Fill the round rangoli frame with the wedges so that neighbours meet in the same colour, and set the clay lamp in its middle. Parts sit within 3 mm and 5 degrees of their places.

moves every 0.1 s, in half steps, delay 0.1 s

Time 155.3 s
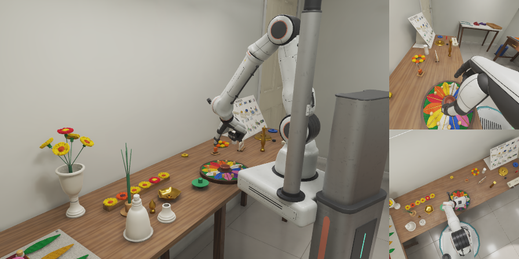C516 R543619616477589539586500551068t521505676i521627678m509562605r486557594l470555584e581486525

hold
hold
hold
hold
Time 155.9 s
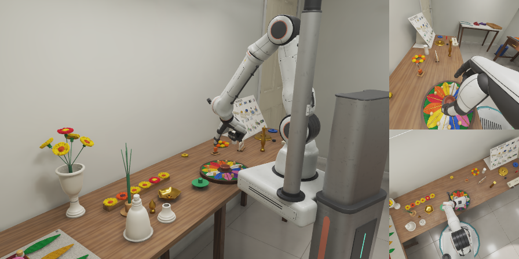C516 R543619616477589539586500551068t521505676i521627678m509562605r486557594l470555584e581486525

done
